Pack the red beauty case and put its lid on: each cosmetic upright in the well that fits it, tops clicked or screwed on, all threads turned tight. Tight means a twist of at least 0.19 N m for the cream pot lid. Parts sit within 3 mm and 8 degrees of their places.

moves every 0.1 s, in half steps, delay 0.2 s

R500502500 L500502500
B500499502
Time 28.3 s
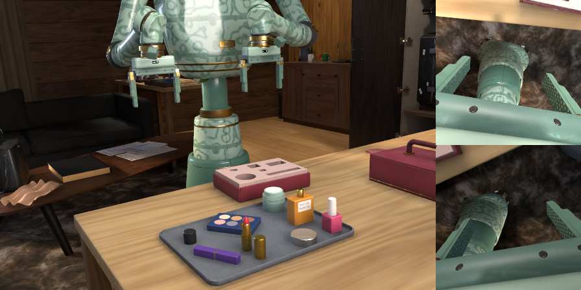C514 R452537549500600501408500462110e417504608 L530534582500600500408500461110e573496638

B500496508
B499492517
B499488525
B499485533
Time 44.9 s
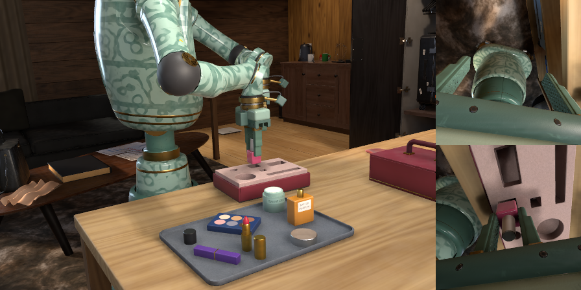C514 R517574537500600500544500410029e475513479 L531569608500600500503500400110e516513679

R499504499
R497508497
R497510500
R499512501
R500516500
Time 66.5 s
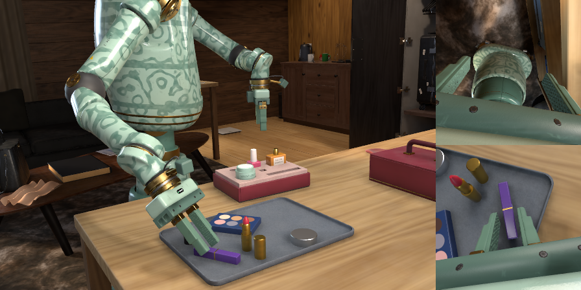C514 R488590432557576469452500412028e418522502 L531569608500600500503500400110e516513679

hold
hold
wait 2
R497504497
hold
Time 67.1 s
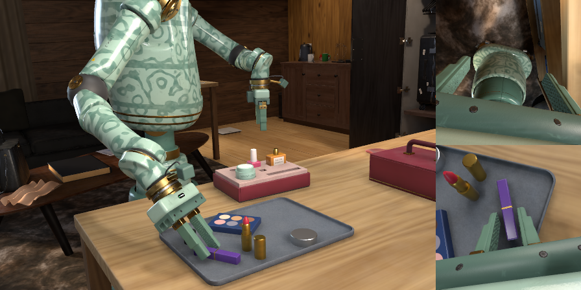C514 R488592432556576468451500413028e418523503 L531569608500600500503500400110e516513679

hold
hold
R500502500500500500472
hold
hold
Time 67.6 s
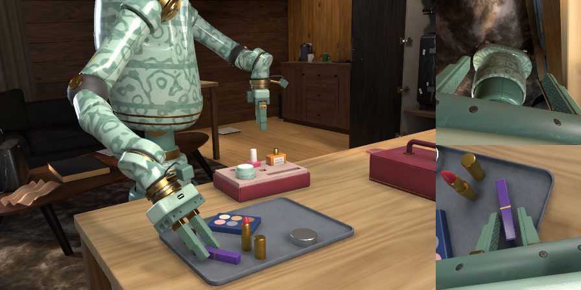C514 R488592431556576468451500413028e419523502 L531569608500600500503500400110e516513679

hold
R499490501
R499464501
R499436501
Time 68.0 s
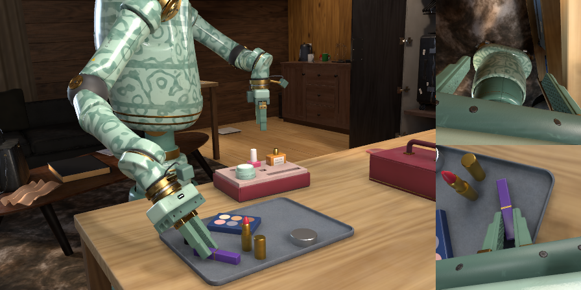C514 R488592431556576468451500413015e419523502 L531569608500600500503500400110e516513679

R501416501
R504412510503500503500
R511422530508504512500e471458485
R518440551514508519500
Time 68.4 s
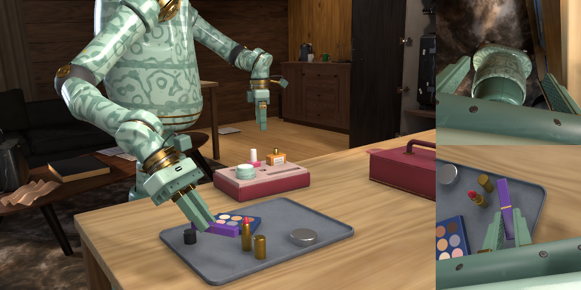C514 R488576432556577468451500413015e412517501 L530569608500600500503500400110e516513679

R523470562518512524500
R524490567520512528500
R526498568521512530500
R524500570522512528500
